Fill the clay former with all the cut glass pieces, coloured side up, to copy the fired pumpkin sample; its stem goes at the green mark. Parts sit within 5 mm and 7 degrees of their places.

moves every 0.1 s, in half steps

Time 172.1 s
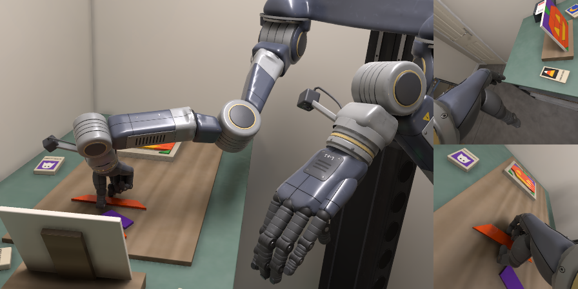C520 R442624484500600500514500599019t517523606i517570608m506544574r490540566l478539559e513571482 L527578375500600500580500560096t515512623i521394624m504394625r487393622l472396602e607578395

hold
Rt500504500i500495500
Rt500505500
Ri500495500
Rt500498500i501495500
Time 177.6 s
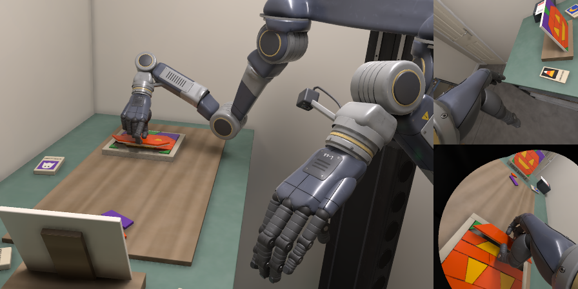C520 R450614561501600500488500401014t518527607i517566609m506545563r490543556l478542551e513595568 L527578376500600500580500560096t515512623i521394624m504394625r487393622l472396602e607578395

hold
R502498498
hold
hold
hold
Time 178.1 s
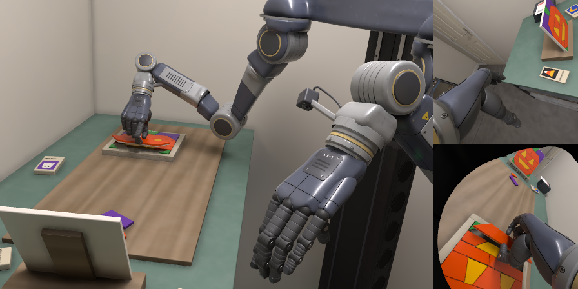C520 R450614560501600500488500401014t518527607i517566609m506545563r490543556l478542551e514595568 L527578376500600500580500560096t515512623i521394624m504394625r487393622l472396602e607578395

R504508500496496502500
R506518501492494501500e507500509
R506514501494496499500e509498513
R504508502e505496511
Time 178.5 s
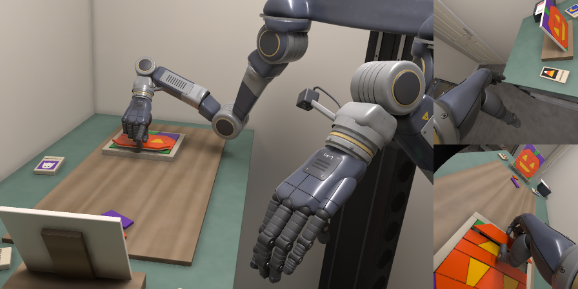C520 R450617560501600496491496400014t518527607i517566609m506545563r490543556l478542551e515595569 L527577376500600500580500560096t515512623i521394624m504394625r487393622l472396602e607578395

R502508500498498500500
R502510500
R502508500
hold
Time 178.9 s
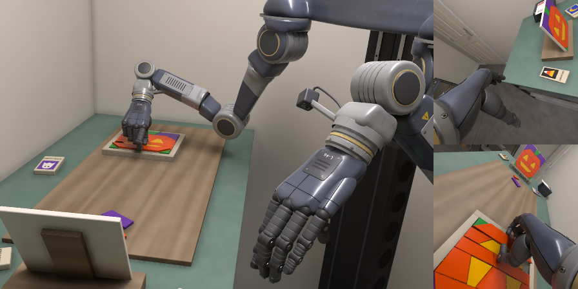C520 R450619560501600495492495400014t518527607i517566609m506545563r490543556l478542551e516595569 L527578376500600500580500560096t515512623i521394624m504394625r487393622l472396602e607578395

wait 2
R502496500t499505498i501493497
R502494500t499500500i500499500
R502486500t500498500i500502500
R503478494500504500500t500497500i500503500e503496510
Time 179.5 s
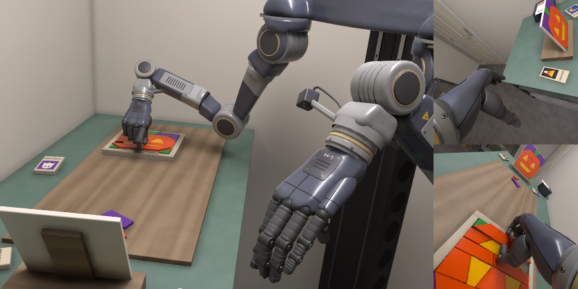C520 R450618560501600495492495400015t517526607i517566609m506545563r490543556l478542551e515595570 L527578376500600500580500560096t515512623i521394624m504394625r487393622l472396602e607578395

R505478468502520500500t500496500i499506500m500499502r500499501l500499501e520510496
R506484438502540500500t500498500i500504499m500499505r500499502l501497503e535528467
R506490414500554500500i500502499m500500506r500498506l501498505
R507494402500562500500i500500499m500500506r500499504l501499503
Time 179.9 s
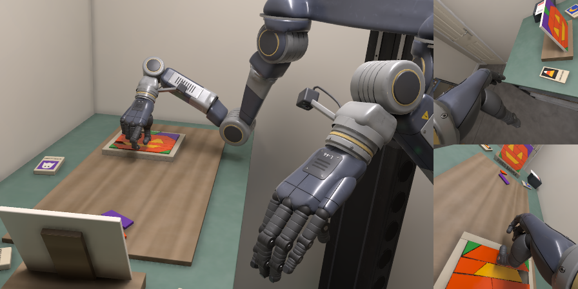C520 R451615548500600496466496406020t518523607i517571608m506545567r490542558l478540553e522600564 L527577376500600500580500560096t515512623i521394624m504394625r487393622l472396602e607577395

R507496400502564500500t499500499m500500506r501497504l500501504
R507496400502564500500m500499505r500499505l501499504
R507496400500564500500l501499504
R507496400500566500500m500499502
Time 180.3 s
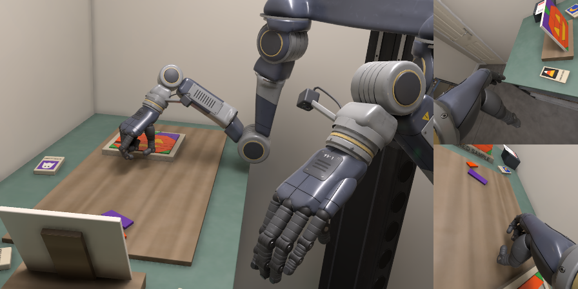C520 R452614526499600498426498433019t517523606i517571608m506544573r490540564l479539558e533606549 L527578376500600500580500560096t515512623i521394624m504394625r487393622l472396602e607577395

R507498400500566500500r500501502l500500501
R507500400500564500500
R505500402502564500500
R505500402502566500500
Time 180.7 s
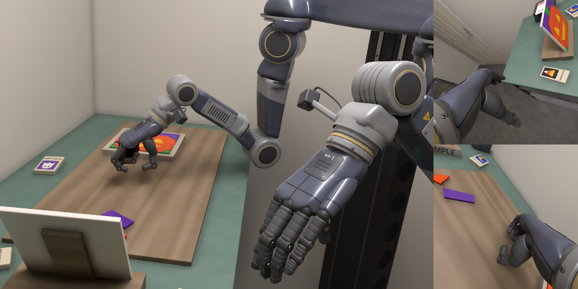C520 R454614504499600500403499475019t517523606i517571608m506543574r490541566l479539559e535606545 L527578375500600500580500560096t515512623i521394624m504394625r487393622l472396602e607577395

R505500402500566500500
R503502402500566500500
R503502402500566500500
R505500404498564500500
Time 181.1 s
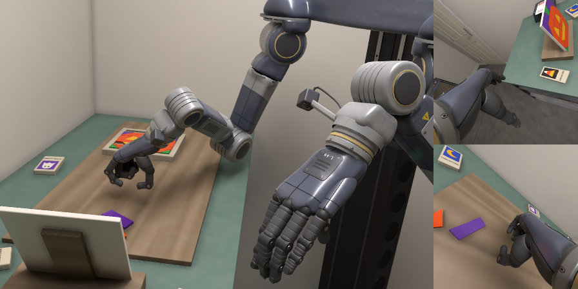C520 R455615482499600501403499524019t517523606i517571608m506543574r490541566l479539559e512601538 L527578376500600500580500560096t515512623i521394624m504394625r487393622l472396602e607578395

R505500422498552500500
R505500440498538500500i500499500
R504500452498532500500
R502500454498532500500e509482421
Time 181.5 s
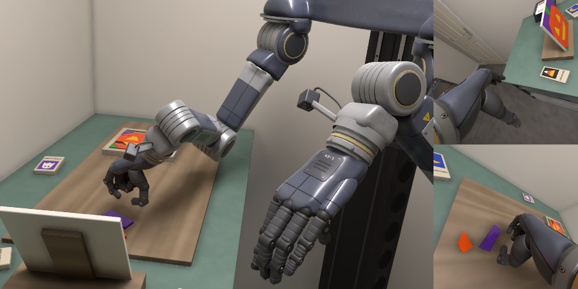C520 R456615467499600501416499555019t517523606i517570608m506543574r490541566l479539559e502593521 L527578375500600500580500560096t515512623i521394624m504394625r487393622l472396602e607578395

R501504444498538500500e538484395
R504508432500544498500e537466385
R507510428500544498500e518446395
R506516436498538500500
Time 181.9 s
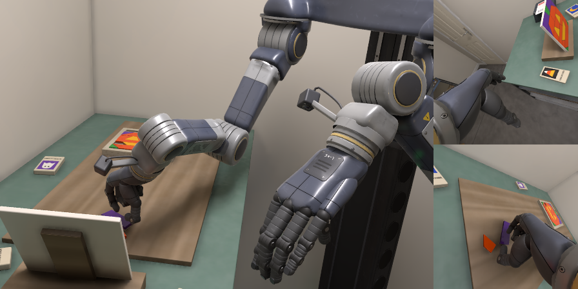C520 R456616453500600501438500578019t517523606i517570608m506543574r490541566l479539559e509586498 L527578375500600500580500560096t515512623i521394624m504394625r487393622l472396602e607578395

R504518454498530500500
R504508480500516500500
hold
hold
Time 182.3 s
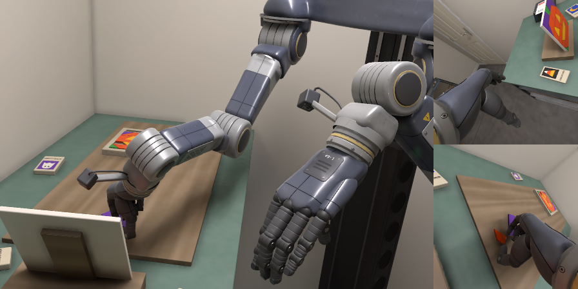C520 R457619446500600501449499586019t517523606i517570608m506543574r490541566l479539559e509579490 L527578375500600500580500560096t515512623i521394624m504394625r487393622l472396602e607578395

R500500504
hold
hold
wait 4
R499498506
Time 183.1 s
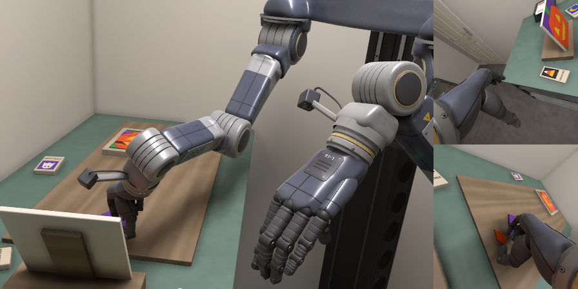C520 R457619446500600501449500586019t517523606i517570608m506543574r490541566l479539559e509579490 L527578375500600500580500560096t515512623i521394624m504394625r487393622l472396602e607578395

hold
hold
R491510505498502500500t500501501i500498500
R483520507t500501500i500498499
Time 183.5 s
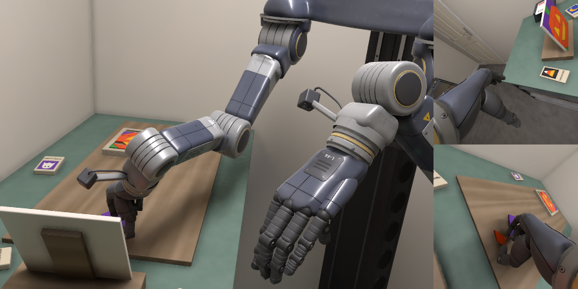C520 R456620447500600500449500586018t517523606i517570608m506543574r490541566l479539559e508579491 L527578375500600500580500560096t515512623i521394624m504394625r487393622l472396602e607578395

R485522507t501505499i501495498m500500498r500500498l500500499
R491518505t500501500i500499500m500501500r500499500l501500500
R498510504t501504499i501496499m500500499r500500499l500500499
Rt500500501i500501501m500500501r500500501l500500501
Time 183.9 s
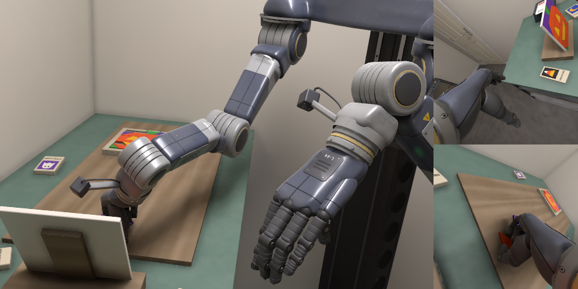C520 R454624447501600500450500586014t517526606i517567607m506544573r490540566l479539559e508579491 L527578375500600500580500560096t515512623i521394624m504394625r487393622l472396602e607578395

Rt500502499i500497499r500501500l501500500
R502500504t500499501i499502501r500500501l500500501
Rt500503500i500497500
Rt500504501i500496501
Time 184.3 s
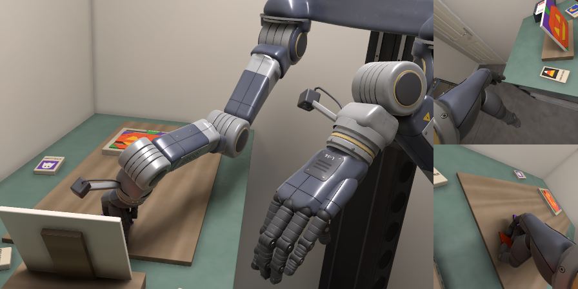C520 R454624447501600500450500586011t517528606i517565607m506543574r490540566l478539560e508579491 L527578375500600500580500560096t515512623i521394624m504394625r487393622l472396602e607578395

hold
Rt500504500i500495500
Rt500500499i500499499
Rt501503498i501496498m500500498r500500498l501500498
Rt501505497i501494497m500500497r500500497
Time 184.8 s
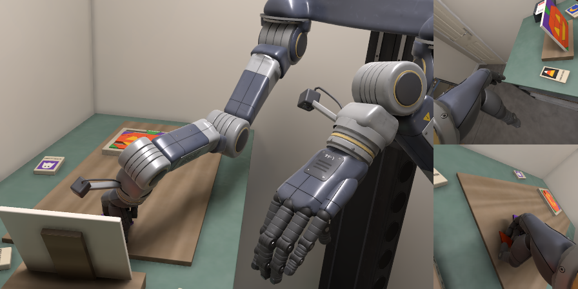C520 R454624447500600500450500586009t517529607i518563608m506543574r490540566l478539560e508579491 L527578375500600500580500560096t515512623i521394624m504394625r487393622l472396602e607578395

Rm500500497l501501497
R500498502t500507497i501493497m500500497r500500497
R500494502m500500497r500500497l501500497
R502486502m500500497r500500497l500500498
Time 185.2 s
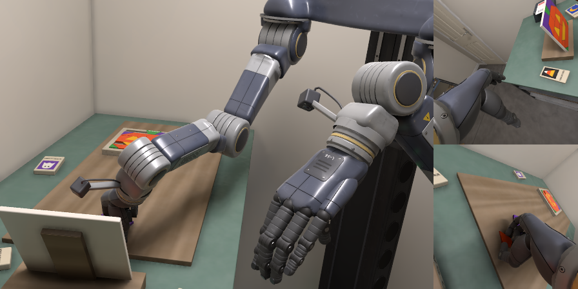C520 R454623447501600500450500586008t517530607i518563608m506543570r490540562l479540556e508579491 L527578375500600500580500560096t515512623i521394624m504394625r487393622l472396602e607578395

R502474504m500500497r500500497l500500498
R499464508500496502500m500500497r500500497l500500498
R493464537500480502500
R488472569500462500500m500500497r500501497l500501498
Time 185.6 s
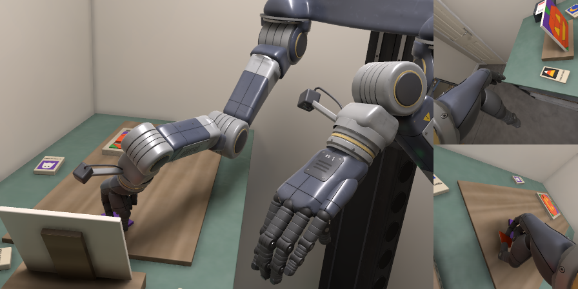C520 R453617450499600500444500583008t517530607i518563608m506543566r490540559l479540554e507582494 L527578375500600500580500560096t515512623i521394624m504394625r487393622l472396602e607578395

R485482595498450498500
R484488607500442500500
R486492611500438500500m500501499r499501499l500501499
R486492611500436500500
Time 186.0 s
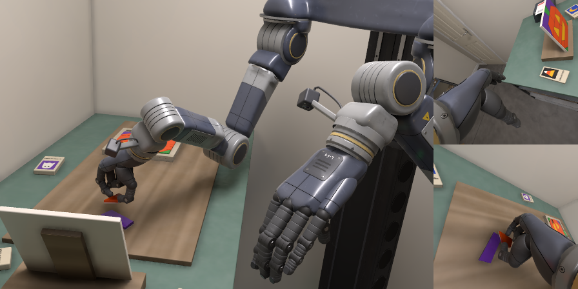C520 R449614472501600499415501553008t517530607i518563608m506544564r490541557l478541552e511597517 L527578376500600500580500560096t515512623i521394624m504394625r487393622l472396602e607578395

R484492613500436500500
R484494613500436500500m500501499r500502499
R484496613500436500500
R484498613502436502500
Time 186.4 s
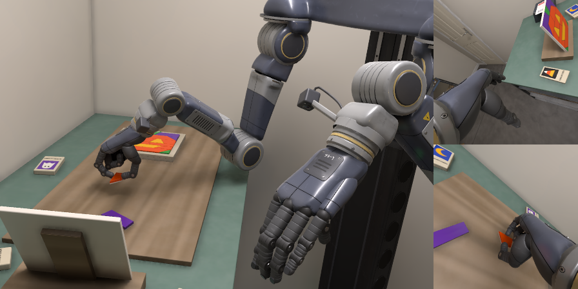C520 R445613496502600499400502507009t517530607i518563608m506545563r490543556l478542551e523605534 L527578376500600500580500560096t515512623i521394624m504394625r487393622l472396602e607578395

R482498613502436502500
R482498613500436500500
R482498613500436500500
R484500613500436502500
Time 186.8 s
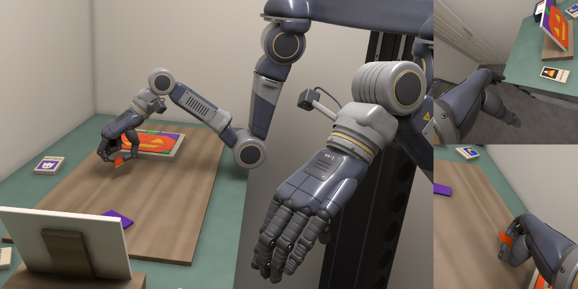C520 R441613521501600500408501460009t517530607i518563608m506545562r490543556l478542551e525605539 L527578376500600500580500560096t515512623i521394624m504394625r487393622l472396602e607578395

R484502613500436502500
R484502613500436500500
R484502611500434500500
R482502611500434500500
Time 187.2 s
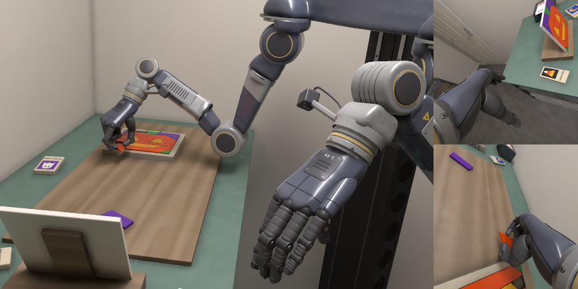C520 R437613545501600500438501422009t517530607i518563608m506545562r490543556l478542551e512600548 L527578376500600500580500560096t515512623i521394624m504394625r487393622l472396602e607578395

R482504611500436500500
R484506609500438502500
R490510591500448502500
R494512570502460500500
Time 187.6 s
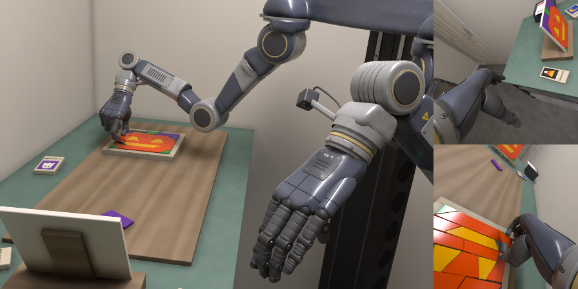C520 R432615568500600499478499403009t517530607i518563608m506545562r490543556l478542551e498588563 L527577376500600500580500560096t515512623i521394624m504394625r487393622l472396602e607578395

R497508538502478500500
hold
R502500498502498500500
hold
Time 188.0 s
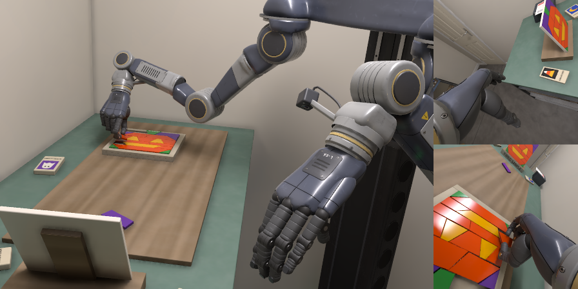C520 R432616573501600500488500401009t517530607i518563608m506545562r490543556l478542551e495584567 L527578376500600500580500560096t515512623i521394624m504394625r487393622l472396602e607578395

R502498500
hold
hold
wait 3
R504498498
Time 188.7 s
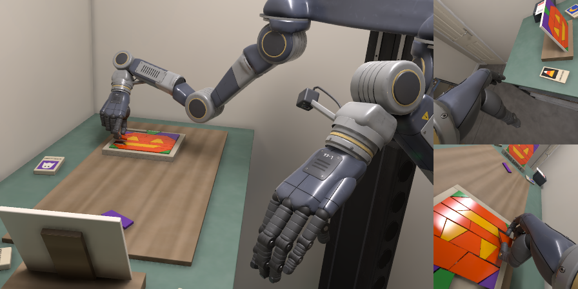C520 R432616573501600501488501401009t517530607i518563608m506545562r490543556l478542551e495584567 L527577376500600500580500560096t515512623i521394624m504394625r487393622l472396602e607578395

R502498496
R502498496
hold
hold
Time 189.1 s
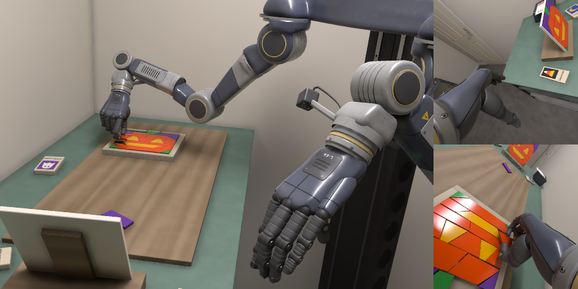C520 R432616572501600500488501401009t517530607i518563608m506545562r490543556l478542551e495584566 L527577376500600500580500560096t515512623i521394624m504394625r487393622l472396602e607578395

R501502490497498490500
R500506480494496477500
R501504484496496482500
R501502494
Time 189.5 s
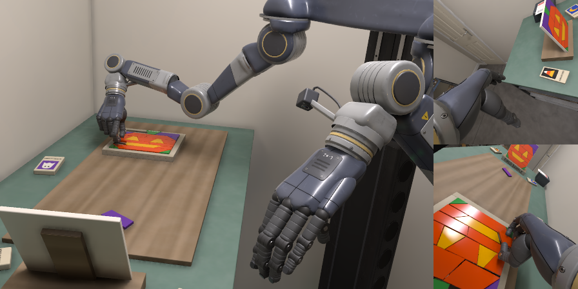C520 R432618569512599498490499400009t517530607i518563608m506545562r490543556l478542551e492581566 L527578376500600500580500560096t515512623i521394624m504394625r487393622l472396602e607578395

R502506498500500498500
R504510500500500500500
R502508500
hold
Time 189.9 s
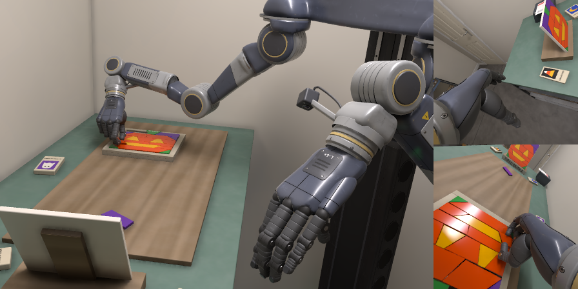C520 R432619569513599498490499400009t517530607i518563608m506545562r490543556l478542551e492581566 L527577376500600500580500560096t515512623i521394624m504394625r487393622l472396602e607578395

hold
hold
R504496500t500505498i501494497
R504494500t500502499i500498499
R502486500t500499500i500501500
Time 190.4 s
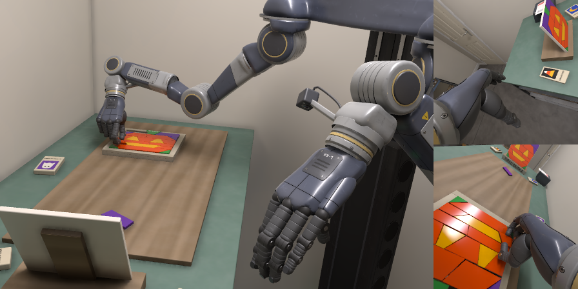C520 R432619569512599498490499400009t517530607i518563608m506545562r490543556l478542551e492581566 L527577376500600500580500560096t515512623i521394624m504394625r487393622l472396602e607578395

R502478500t500497500i500502500
R502474500t500496500i500504500
R502476500t500497500m500499503r500498502l500499502
R502486498t500499500m500498507r500497504l501497503
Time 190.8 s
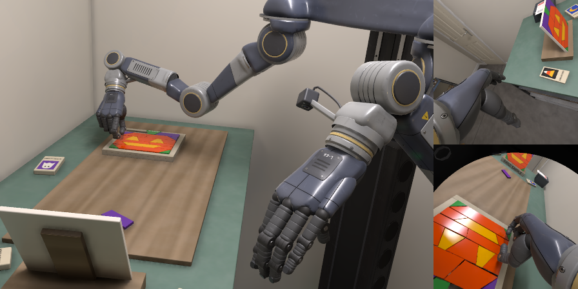C520 R432614569512599498490499400014t517526607i518566608m506545563r490543556l478541552e491580567 L527577376500600500580500560096t515512623i521394624m504394625r487393622l472396602e607578395

Rm500499508r500498507l501498505
Rm500499507
Rm500500505r500500503
R504498502500504500500t500505500i500495500m500500504r500500504l500500504
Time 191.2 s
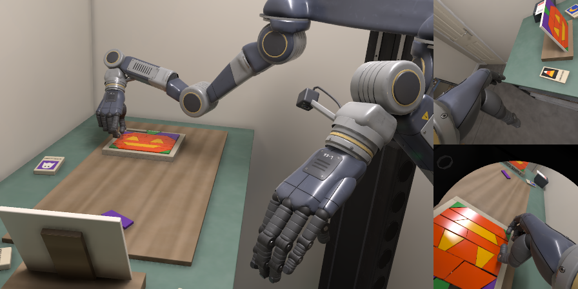C520 R432614569512599498490499400014t517526607i518567608m506543572r490541563l479539557e491580566 L527577376500600500580500560096t515512623i521394624m504394625r487393622l472396602e607578395

R503498514500522502500l500500503
R503498528502540504500i500495500e528522507
R505498539502554504500t500502500i501494500
R504500543502564504500t500502500i501494500
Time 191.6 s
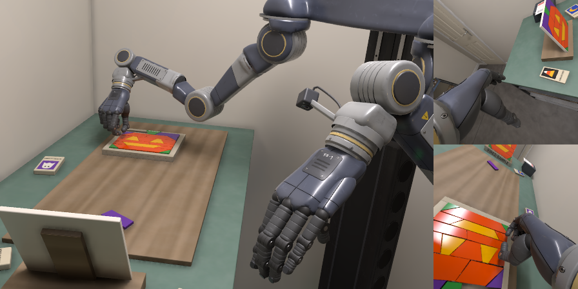C520 R432614574510599496464499407006t517531607i518561608m506543574r490541566l479539560e496584567 L527577376500600500580500560096t515512623i521394624m504394625r487393622l472396602e607577395

R504502545504566504500i501494500
R504504543504566504500t500503500i500494500
R504504543504566504500t500503499i500494499
R504504543506566505500t500504499
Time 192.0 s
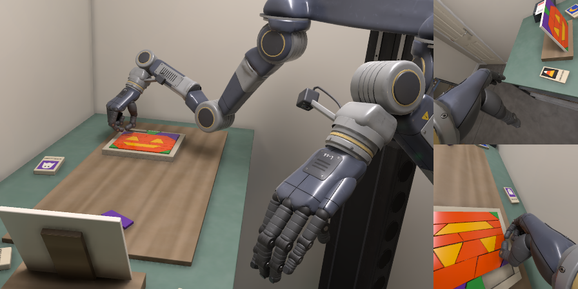C520 R432615584504600494423499436000t517534607i519554608m506543574r490541566l479539560e504592564 L527578376500600500580500560096t515512623i521394624m504394625r487393622l472396602e607578395

R504504543506566503500
R504504543506566503500t500503500
R502504542506566501500t500503500i500499500
R502506540506562501500t500503500
